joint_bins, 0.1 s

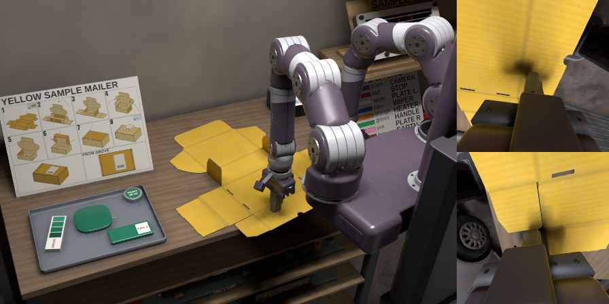R joints -9 37 61 81 -4 2 -80, 347 -143 867, -1 0 -100, 100 5 -1, 0. L joints -17 56 28 105 0 -8 -69, 333 103 865, 0 0 -100, -100 -6 0, 0. Torso joints 865. Base. Camera -667 990 2050, 65 -46 -60, -56 -83 3

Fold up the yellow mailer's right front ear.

126 121 127 134 130 130 128 0 128 128 128 128 128 128 128 0 128 128 128 128
